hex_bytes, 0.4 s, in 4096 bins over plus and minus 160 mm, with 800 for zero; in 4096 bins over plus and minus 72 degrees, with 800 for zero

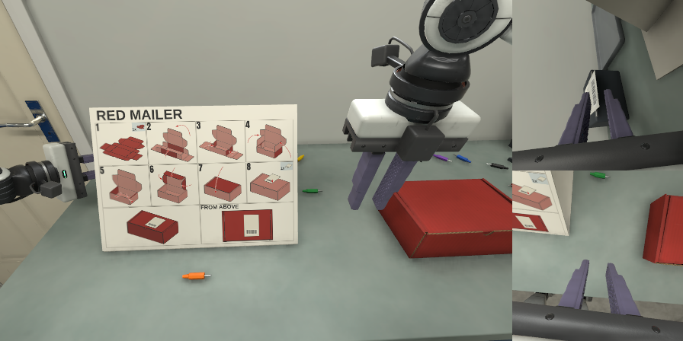R 180 264 285, 0 99 14, 100 0 0, 30. L -354 361 550, 57 27 78, 3 94 -35, 24. Base. Head 0 36. Camera 444, 0 59 81, 100 0 0

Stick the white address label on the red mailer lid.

800800800800800800C4F7D97DC92C800800800CFF800800800800800
